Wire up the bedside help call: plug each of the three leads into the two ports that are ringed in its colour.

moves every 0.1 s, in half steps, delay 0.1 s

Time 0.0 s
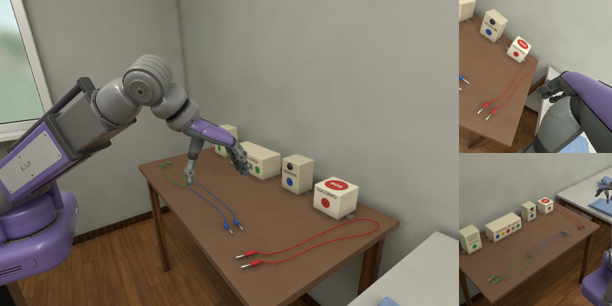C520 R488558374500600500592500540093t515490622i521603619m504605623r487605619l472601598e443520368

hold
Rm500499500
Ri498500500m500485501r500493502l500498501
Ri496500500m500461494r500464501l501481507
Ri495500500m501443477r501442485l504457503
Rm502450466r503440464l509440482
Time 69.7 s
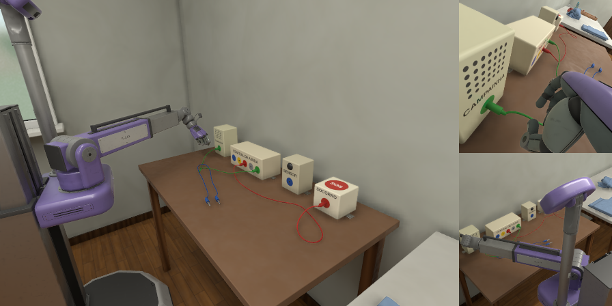C520 R461619609526595516554499416007t517530604i518566605m506536586r491531578l482532570e418573600

B498515500
B496530500
B495543500
B493551500
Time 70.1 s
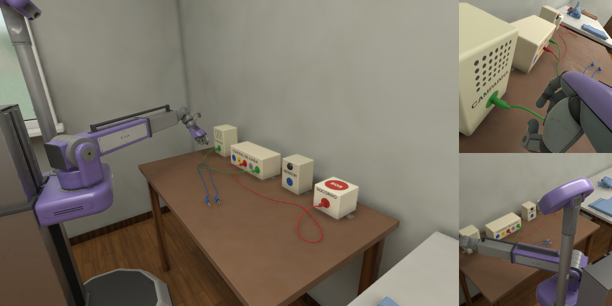C520 R457619616526595516554499416007t517530604i518566605m506536586r491531578l482532570e413573609

B493555500
B493553500
B494545500
B496532500
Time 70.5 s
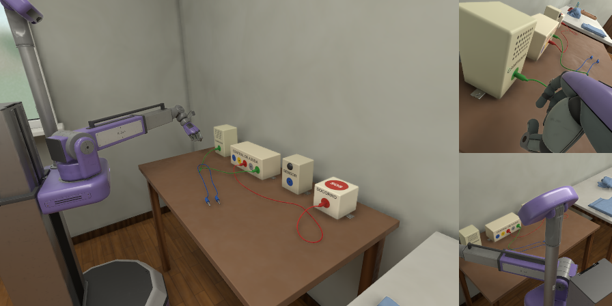C520 R445619636526595516554499416007t517530604i518566605m506536586r491531578l482532570e402573628

B498517500
hold
hold
hold
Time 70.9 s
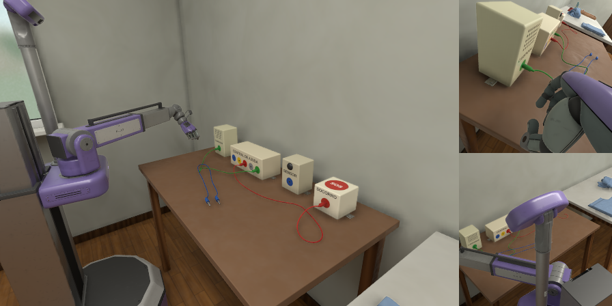C520 R443619640526595516554499416007t517530604i518566605m506536586r491531578l482532570e400572631

hold
hold
hold
R502498491500506502500
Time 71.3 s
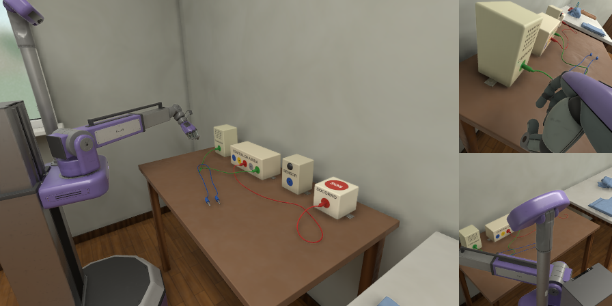C520 R442619640526595516554499416007t517530604i518566605m506536586r491531578l482532570e400573631

R504498479502512502500
R509498455502520502500
R516500429503526504500
R522502408503530504500
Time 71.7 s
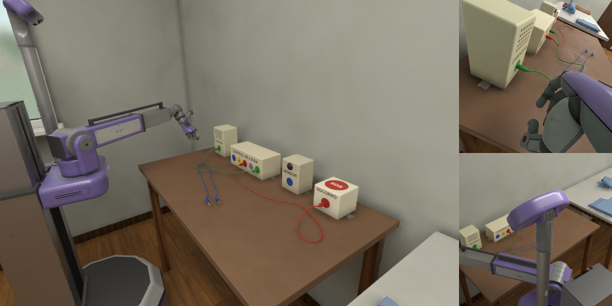C520 R444619634527595514546501411007t517530604i518566605m506536586r491531578l482532570e403572627

R527504392503534504500
R528504386501534504500
R528506384501534504500
R526506385500534502500
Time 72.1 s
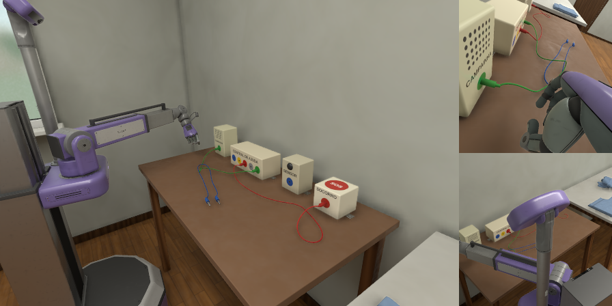C520 R449620613527596510524504403007t517530604i518566605m506536586r491531578l482532570e412573611

R528506384502534502500
R528506386502534502500
R528506384500534502500
R528508384500536500500
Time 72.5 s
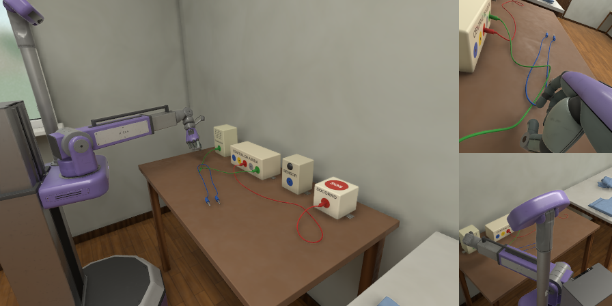C520 R454622590528596506501506400007t517530604i518566605m506536586r491531578l482532570e421573594

R528508384502536500500
R528506386502534502500
R528506384502536502500
R528506386500536502500
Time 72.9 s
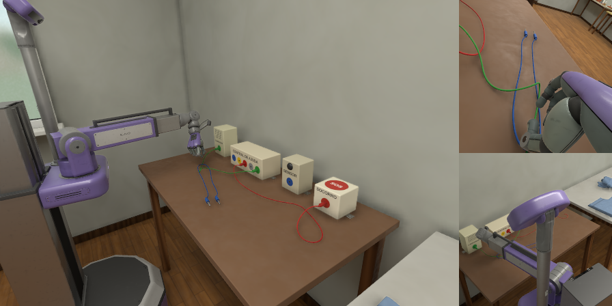C520 R460624566528596501476507403007t517530604i518566605m506536586r491531578l482532570e430574576

R528504386500536500500
R528504388502536502500
R528504388502538502500
R528504388502538502500
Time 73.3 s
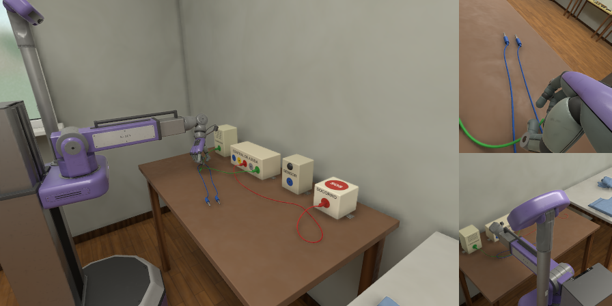C520 R465625543526596496452509412007t517530604i518566605m506536586r491531578l482532570e441575557

R527504389502538500500
R527504391502540500500
R527504392504540501500
R527506392504540501500
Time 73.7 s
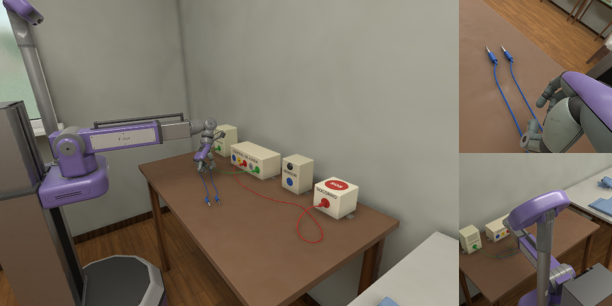C520 R470626521524597491430510429007t517530604i518566605m506536586r491531578l482532570e453575537

R528508394504540501500
R525510401504540501500
R523512410506540501500
R516514427506534501500
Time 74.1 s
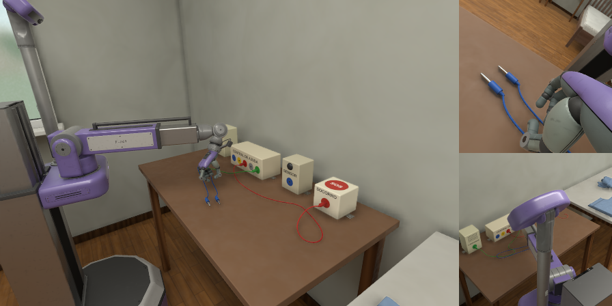C520 R475628500520597489413512452007t517530604i518566605m506536586r491531578l482532570e464576517

R513518442506530501500
R509518462506522501500
R506516478504516499500
R502512489502510500500
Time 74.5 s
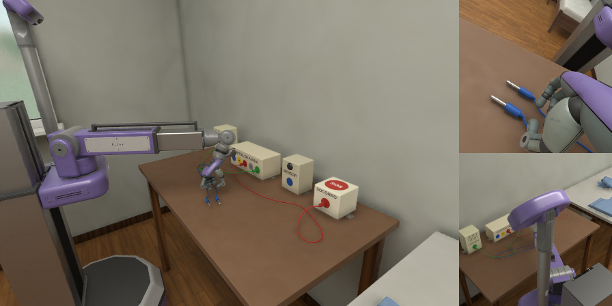C520 R478632489517598490405513470007t517530604i518566605m506536586r491531578l482532570e469579505

hold
R500500498502502500500
hold
hold
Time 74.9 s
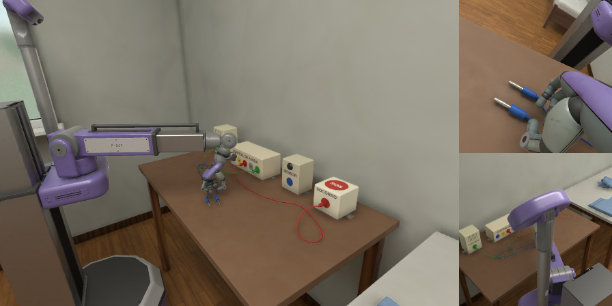C520 R478633488517598490404514474007t517530604i518566605m506536586r491531578l482532570e470580504

hold
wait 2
R498500502
hold
hold
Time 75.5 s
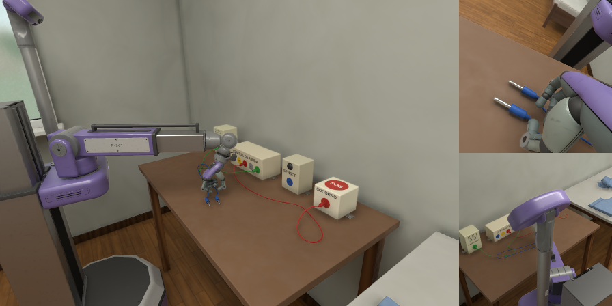C520 R478634489517598490404514474007t517530604i518566605m506536586r491531578l482532570e470580504

hold
R501504494500498500500
R502508489498494498500
R503516485498494498500
R505520485498494498500
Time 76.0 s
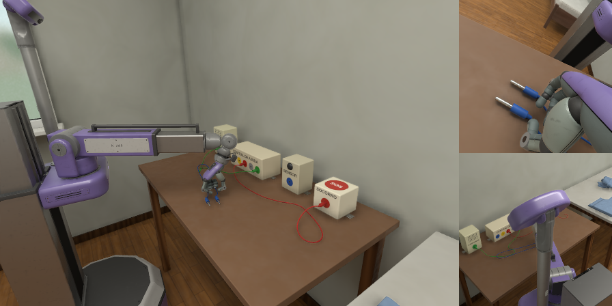C520 R478635488518598490405514472007t517530604i518566605m506536586r491531578l482532570e470581504

R505522485
R502520489t500502500i500498500
R499514494500498500500t500505500i500495499
R500510498i501495499
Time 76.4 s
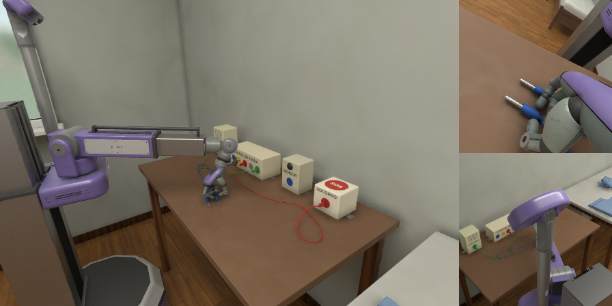C520 R479639485518598490406514470005t517531604i518565605m506536586r491531578l482532570e470585502

R500506498i501495499
Ri501495499
Rt500497500i500499500
Rt501504497i501495497m500499498r500499498l500500499
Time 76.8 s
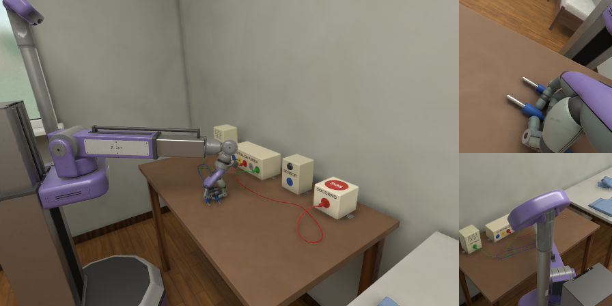C520 R479640485518598490406514469000t517534604i519559604m506536587r491531578l482532570e470586502

Rt502512493i502489493m500498496r500499496l501499497
Rt502517490i503486490m500498496l502499496
R500494500m500498496r500499496l502500496
R500488500t502518490i504485490m500498496r500499496l502500496
